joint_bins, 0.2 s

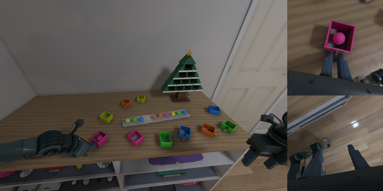R joints 19 125 -41 134 104 -56 36, 248 -420 118, -1 0 -100, -26 -97 1, 60. L joints 80 62 -106 119 -126 43 -145, 456 198 17, 44 -30 -85, -58 -82 0, 12. Torso joints 405. Base. Head -7 32. Camera 118 -12 505, 84 -11 -53, -13 -99 0

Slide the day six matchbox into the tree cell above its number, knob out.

128 128 128 128 128 128 128 139 144 131 124 135 140 134 125 20 128 128 128 128 128 128
